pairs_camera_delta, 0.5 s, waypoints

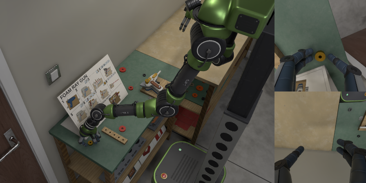R 321 -447 1776, -17 50 85, -48 71 -51, 86, tips 0 -52 145, 12 52 147, -12 51 146. L -257 278 1459, -3 68 73, -89 32 -33, 38, tips 0 28 146, 12 -27 147, -12 -27 147. Base. Camera 1281, 3 -68 -73

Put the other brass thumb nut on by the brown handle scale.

R: position x=+0 y=+0 z=+0 grip=+1 thumb thumb_x=+0 thumb_y=+0 thumb_z=+0 index index_x=+0 index_y=+0 index_z=+0 middle middle_x=+0 middle_y=+0 middle_z=+0 | L: position x=+0 y=+0 z=+0 rotation rx=+0.0 ry=-0.1 rz=+0.1 grip=-14 thumb thumb_x=+0 thumb_y=-8 thumb_z=+0 index index_x=+0 index_y=+7 index_z=+0 middle middle_x=+0 middle_y=+7 middle_z=+0 | base forward=+0 left=+0 turn_left=+0.0
